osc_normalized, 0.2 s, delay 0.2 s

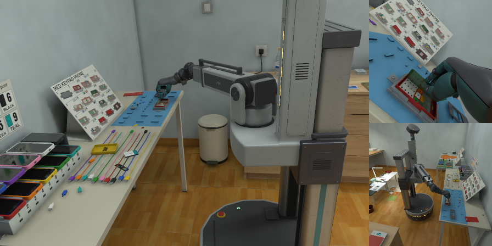R 512 -483 842, 40 -4 -91, 92 3 40, 0, tips 15 41 122, 24 56 121, 7 53 123, -8 29 69, -17 31 61. Base. Camera 212 1179 1405, 10 -91 -40, -99 -7 -7

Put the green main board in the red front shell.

[0.004, -0.005, -0.012, 0.000, 0.000, 0.000, 1.00, 0.000, 0.000, 0.000, 0.000, 0.000, 0.000, 0.000, 0.000, 0.000, 0.000, 0.000, 0.000, 0.000, 0.000, 0.000, 0.000, 0.000, 0.000]
